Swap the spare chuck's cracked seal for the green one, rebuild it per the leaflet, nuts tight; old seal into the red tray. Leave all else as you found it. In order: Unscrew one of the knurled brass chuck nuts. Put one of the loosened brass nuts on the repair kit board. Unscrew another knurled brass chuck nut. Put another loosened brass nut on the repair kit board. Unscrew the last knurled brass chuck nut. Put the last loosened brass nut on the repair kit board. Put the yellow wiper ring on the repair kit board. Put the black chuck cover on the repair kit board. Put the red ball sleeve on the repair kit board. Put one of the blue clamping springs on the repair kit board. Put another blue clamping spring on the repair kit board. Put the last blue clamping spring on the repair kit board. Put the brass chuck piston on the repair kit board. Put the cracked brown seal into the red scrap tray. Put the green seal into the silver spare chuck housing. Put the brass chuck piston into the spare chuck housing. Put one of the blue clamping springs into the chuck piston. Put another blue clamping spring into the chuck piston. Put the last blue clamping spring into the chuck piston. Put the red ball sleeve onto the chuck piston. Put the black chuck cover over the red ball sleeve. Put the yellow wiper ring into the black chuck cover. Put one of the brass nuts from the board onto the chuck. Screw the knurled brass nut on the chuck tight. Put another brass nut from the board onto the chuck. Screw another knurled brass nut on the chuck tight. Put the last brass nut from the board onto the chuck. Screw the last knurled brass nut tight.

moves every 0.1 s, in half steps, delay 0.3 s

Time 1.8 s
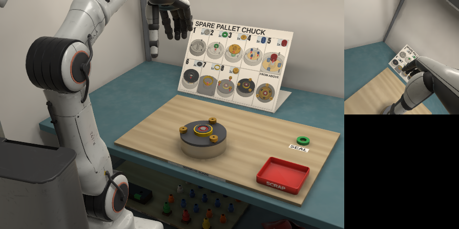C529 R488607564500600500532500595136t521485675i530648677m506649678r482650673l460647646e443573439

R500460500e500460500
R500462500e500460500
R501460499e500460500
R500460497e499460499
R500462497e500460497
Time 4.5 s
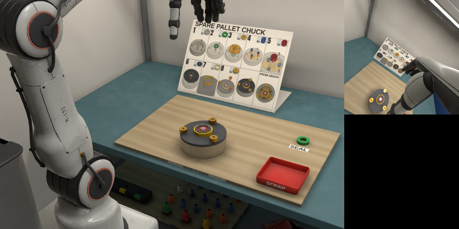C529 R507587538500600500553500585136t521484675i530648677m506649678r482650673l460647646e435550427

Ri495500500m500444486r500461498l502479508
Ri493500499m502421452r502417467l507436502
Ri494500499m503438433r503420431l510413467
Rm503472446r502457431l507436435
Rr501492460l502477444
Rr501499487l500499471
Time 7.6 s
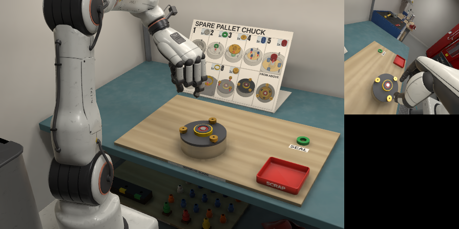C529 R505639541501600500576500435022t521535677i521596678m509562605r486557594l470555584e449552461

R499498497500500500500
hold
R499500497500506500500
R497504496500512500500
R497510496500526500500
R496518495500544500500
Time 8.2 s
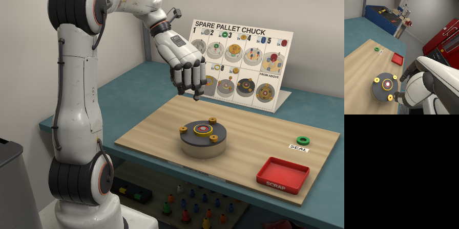C529 R505641541500600500572500430022t521536677i522597678m509562606r486557594l470556585e450553463

R493524496500558500500
R493528496500566500500
R494528494499572502500
R492530493501574503500
R492530493502572501500
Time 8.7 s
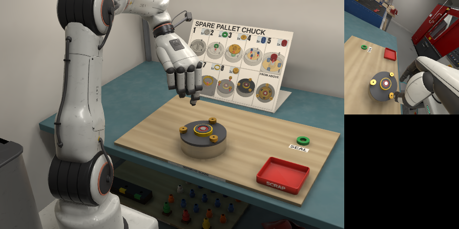C529 R504644540501600500546500411022t521536677i522597678m509562606r486557594l470556585e454556471

R490528492502572501500
R492528493501572503500
R492528493501570503500
R492524493502564501500
R492520493502556501500
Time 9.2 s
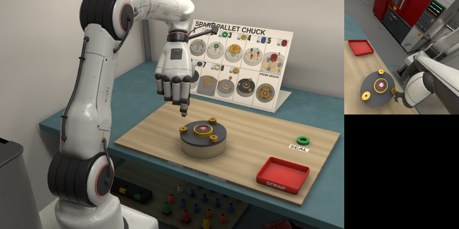C529 R501653539501600500480500402022t521536677i522597678m509562606r486557594l470556585e462563481

R494520494504548502500
R496524495504544502500
R496522495504534502500
R497520496502522501500
R499514497503510499500
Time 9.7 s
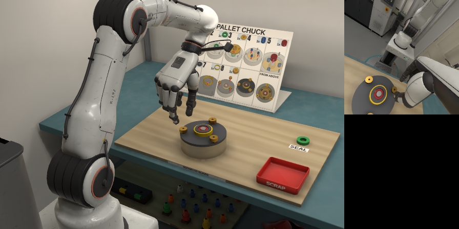C529 R499660538501600499430499429022t521536677i522597678m509562606r486557594l470556585e469565481

R499506497503504499500
hold
hold
R501498498
hold
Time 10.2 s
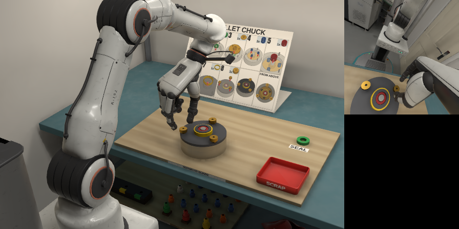C529 R499665538500600499417500444022t521536677i522597678m509562606r486557594l470556585e471565480

hold
R500496496
hold
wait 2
R501500498
R503502499
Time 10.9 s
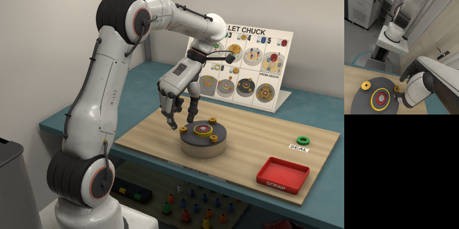C529 R499664538500600500417500444022t521536677i522597678m509562606r486557594l470556585e471565480

R504506502
R504508502
R502508501
R499510497
R499510497
R499510497
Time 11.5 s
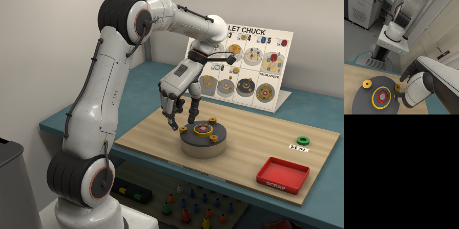C529 R500666539500600500417500443022t521536677i522597678m509562606r486557594l470556585e471566481

R499510497
R499510497
R501508498
R501506498
R499506497
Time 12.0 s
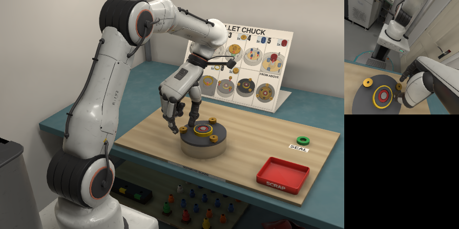C529 R500669539500600500417500444022t521536677i522597678m509562606r486557594l470556585e472566481

R499498497
hold
hold
hold
hold
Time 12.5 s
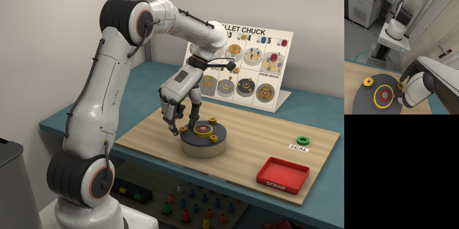C529 R500670539501600500418500443022t521536676i522597678m509562606r486557594l470556585e472566482

hold
Rt500501500i500499500
R498498499t500507500i500493500
Rt500507500i500492500
R499498497t500504499i500496499m500500499r500500499l500500499
Rt501508498i501492498m500499495r500500496l500500496
R499498497t501508498i501492498l501500496
Rm500500495r500500496l501501496
Rm500500495r500500496l501501496
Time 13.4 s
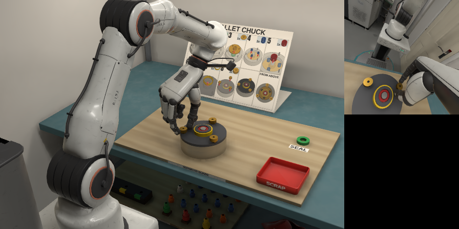C529 R500670539500600500417500444011t521543676i522590678m509562605r486557593l470556584e472566482

Rt500506499r500500496
Rm500500496r500501496l500501497
R501498498500498500500t500507498i500494498m500500496r500501496l500501497
R499498497500492500500m500500496r500501496l500501497
R499498497500484500500t501508498i501492498m500500496r499501496l500501497
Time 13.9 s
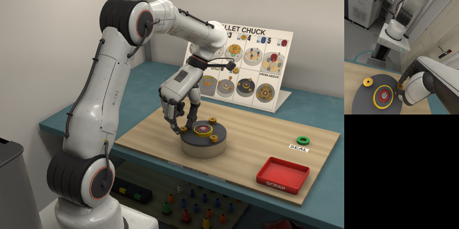C529 R499670539500600500417500443007t522546676i522587677m509561597r486557587l470557578e472566482

R499498497500474500500m500501496
R499498497500462500500r499502498l500501498
R499498497500448500500t500507498m500502498r500502498
R499498497500438500500
R497498496498434499500
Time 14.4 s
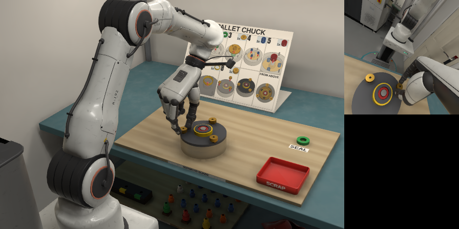C529 R500670539500600500428500431007t522546676i522587677m510562591r486558581l469558573e471567483

R497498496498432499500
R499498497498432499500
R499498497498430499500
R498498495499430497500
R498498495499430497500t499509498r499501499
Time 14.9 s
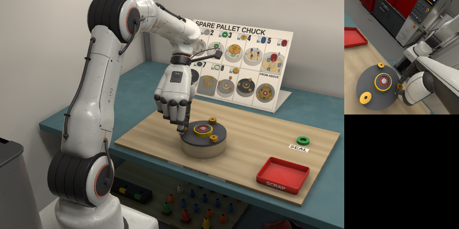C529 R499670538499600501479500402008t523545676i522586677m510564589r486560580l469559572e465566484

R498498495499430497500
R500498496500430500500i501494498
R498498495500432500500
R499498493501430498500
R499498493501432498500t498509498
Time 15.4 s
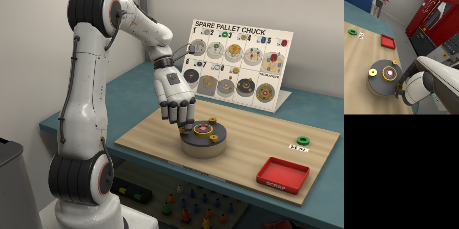C529 R499670538500600500543500410008t523545676i522586677m510564589r485561579l469559572e455560478

R499498493501432498500
R501498494501432498500
R501498494500432500500
R501498494500432500500
R501498494503432499500
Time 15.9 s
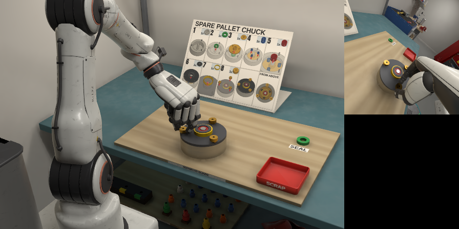C529 R499670538500600500590500456008t523545676i522586677m510564589r485561579l469559572e449553463

R501498494503432499500
R501498494503432499500
R501498494502432501500
R501498494502436501500
R501498494503444499500
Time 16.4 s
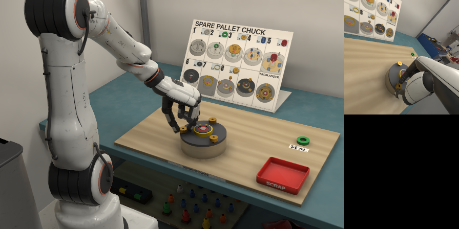C529 R500670538500600499598500520008t523546676i522586677m510564589r485561579l469559572e445549445

R501498494504454500500
R503498495504470502500
R503500495502482501500
R502498496502490501500
hold
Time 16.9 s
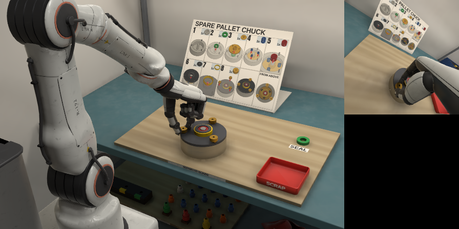C529 R500670538500600499575500566007t523547676i522588677m510564589r485561579l469559572e442549434

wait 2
Rt498503499i500496499
Rt500501500i500499500
Rt500499500i500501500
Rt500498500i500502500
Rt500498500i500502500
Rt500497500i500503500
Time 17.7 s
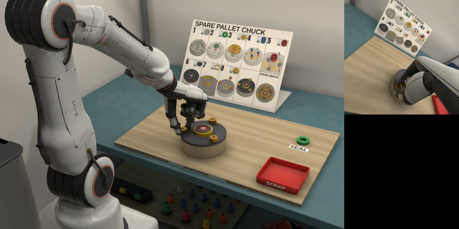C529 R500670538500600500570500571009t523546676i522589678m510564589r485561579l469559572e441549433

Rt500493500i500506500m500498504r500500504l501498504
Rt499493500i499505500m500496506r500498505
Rm499497511r500497510l501498508
Rm499500509l501498506
R501494498500508500500t499499500m500500503r500500505l500500505
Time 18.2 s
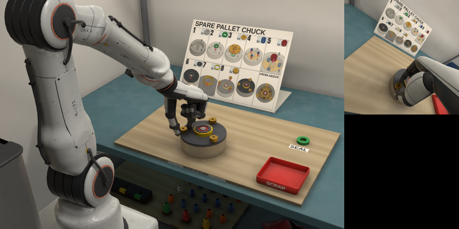C529 R500670537500600500571500571017t523540676i522594678m510562592r485560582l469558574e441549433

R501484498500520500500m500500503r500500503l500500502
R498482499500536500500m500500503r500500503l501500503
R498488499500550500500m499502505l501500502
R500494500498564499500m500501502r500499502l501500502
R500496500498578499500m500501502
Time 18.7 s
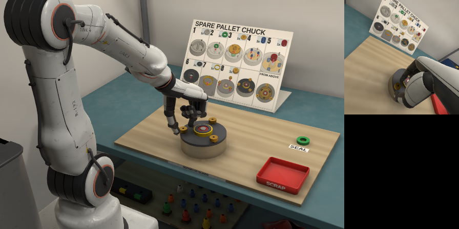C529 R500667537500600500578500563020t521537676i521597678m509560601r486558591l469556582e441549433

R500500500498590499500
R499500502497602501500
R497502501497606501500
R497502501497610501500
R498504499496612503500
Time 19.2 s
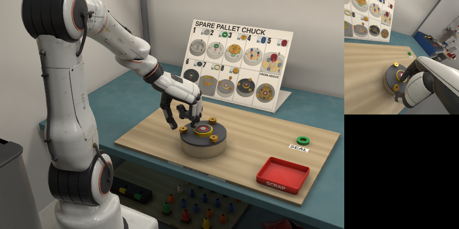C529 R500666537500600502600500497021t521537676i521597678m509561605r486557594l470556584e445549443

R498504499496612503500
R498504499496612503500
R499502502498610504500
R500502500501608503500
R501502498501612503500
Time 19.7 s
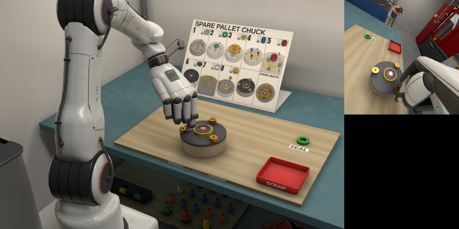C529 R499666538501600501548500412021t521537676i521597678m509561605r486557594l470556584e452556471

R501502498501608503500t500501500
R503500499501598503500t500506500i500494500
R501500498503586504500t500510500i501489500
R499508497503564504500t500502500i500497500m500501500r500500499l500500499
R501516498504542502500i500499500m500501501r500501500l500499500
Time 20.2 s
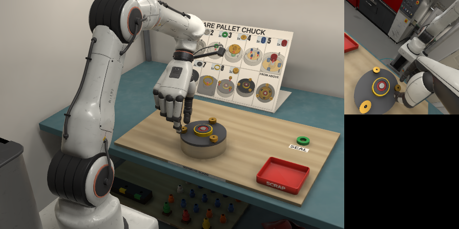C529 R499667538502600499450500414020t521537676i521597678m509561605r486557594l470556584e466565484

R501516498504522502500t500502500i500497500
R499510497t500503500i500496500r500500501l501500501
R499504497t500504500i500496500
Rt500501500i500499500
R499500497500494500500t500504499i500495499m500500498r500500498l500500498
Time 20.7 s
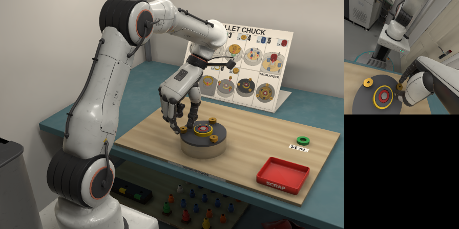C529 R500669538500600499418500443011t521543676i522589678m509562606r486557594l469555585e472566481

R499500497500486500500t501507498i501492497m500499495r500500496l501500496
R498500499500476500500t501508498r500500496
R498498499500464500500t500508498i501492498m500500495r500500496l501501496
R499498497500450500500m500500495r500500496l501501496
R499498497500440500500r500500496
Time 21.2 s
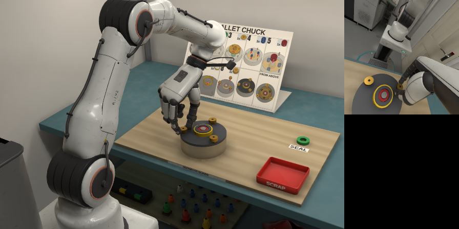C529 R500670538500600500422500437007t522545676i522586678m509562602r486557591l470556582e472566482

R498498499498434499500m500500496r500501496l500501497
R498498499498430499500m500500496r500501496l500501497
R497498496498430499500
R497498496498430499500m500500496r500501496l500501497
R497498496499430497500
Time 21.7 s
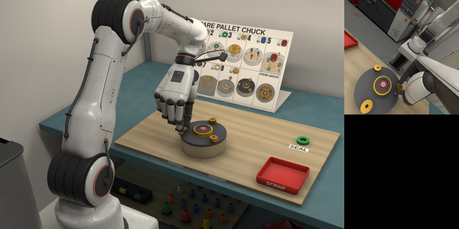C529 R499670538499600500464500407008t522545676i522586678m510562596r486557585l470557577e467566484

R497498496501430498500t499509498m500501496r499502498l500501498
R497498496500432500500
R498498495498432499500m499502498r499502499l500501499
R498498495499430497500
R498498495501430498500
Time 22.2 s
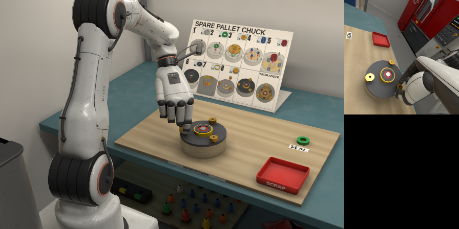C529 R499670538499600501528501404008t523545676i522585678m510563590r486559581l469559573e458561480

R498498495500432500500
R498498495500430500500
R499498493501430498500
R499498493501430498500
R499498493500432500500
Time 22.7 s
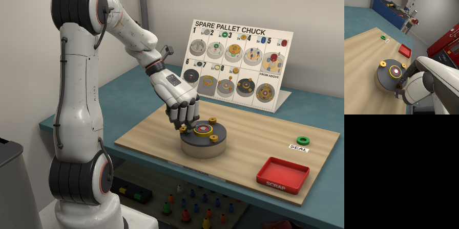C529 R500670538499600500581500442009t523545677i522585678m509564589r485560580l469560572e450555467

R499498493502432501500
R499498493503432499500
R499498493503430499500t497509498r500501499
R501498494502432501500
R501498494502434501500
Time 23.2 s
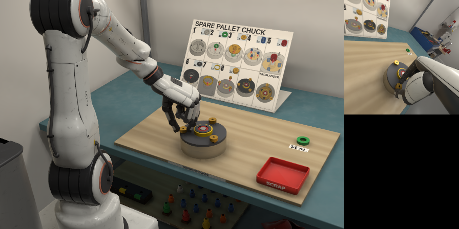C529 R500670538499600499600501503009t523545677i522586678m509564589r485560580l469560572e446550450

R501500494503442499500
R502500492503452499500
R501498494502466501500t496507498i501491498
R501500494502478501500
R501500494502488501500
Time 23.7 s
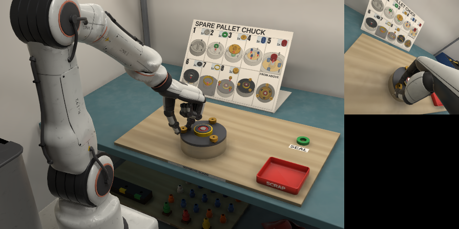C529 R500670538500600499581500559008t523546677i522587678m509564589r486561579l469560572e442549436

hold
Rt500504498i502491497
Rt501503499i501492498
R501498498500500500500m500499501l501499501
Rr500500501
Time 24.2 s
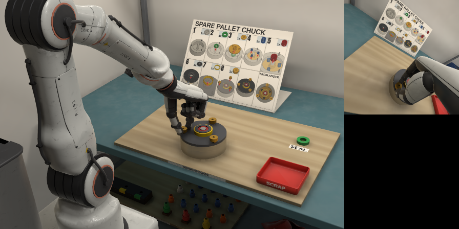C529 R500670538500600500571500571007t519547676i522587678m509564589r486561579l469560572e441549433

Rt501504499
R499500497
R501498498500500500500
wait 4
R499500497t501502500i501496499
Rt500501500i500499500
R497498496502502501500t500499500i500501500
Rt500498500i500501500
R499500497t500497500i500501500
R501500498t500497500i499502500r501500500l499500500
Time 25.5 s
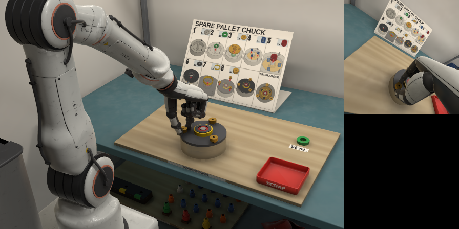C529 R500669538500600500570500571008t520546676i522587679m509563590r486561581l469559573e441549433

Rt501492500i499509499m500498504r501498503l500498503
Rt501494500m500500506r501496505l500499505
Ri500505499m500499505r499498509l501499504
Rm500500510r499499507l501498508
R501496498500506500500t501499500i500499500r499500506l501498506
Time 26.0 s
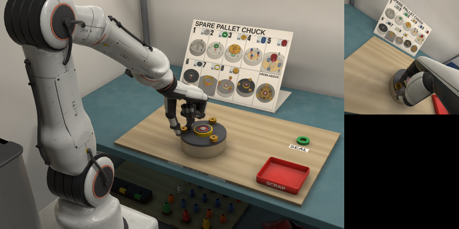C529 R500669537500600500571500571015t520541676i522592679m509563591r487560581l468558574e441549433

R501486498500518500500m500500507l501499505
R500482500500534500500m500500503r500500503
R500486500498550499500m500500502
R500492500498562499500
R499494502500576500500
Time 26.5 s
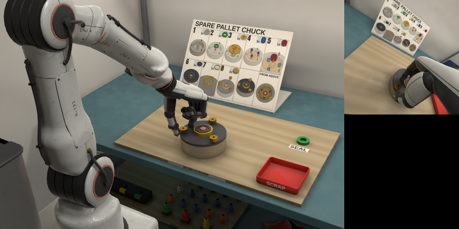C529 R500668537500600500575500566022t521537676i522598678m509562603r486557592l469555583e441549432

R498500499498590499500
R498502499497600501500
R499502502497606501500
R497502501497608501500
R497502501496608503500
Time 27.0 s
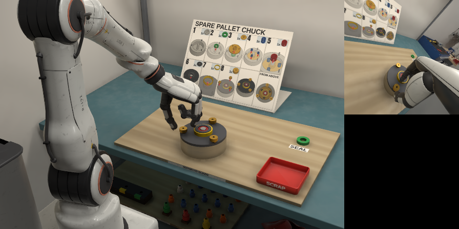C529 R500666537500600501600500508022t521537676i522598678m509561605r486557594l470555584e445549443

R498502499496610503500
R500504500496610503500
R500504500498610504500
R500502500501612503500
R500500500501608503500
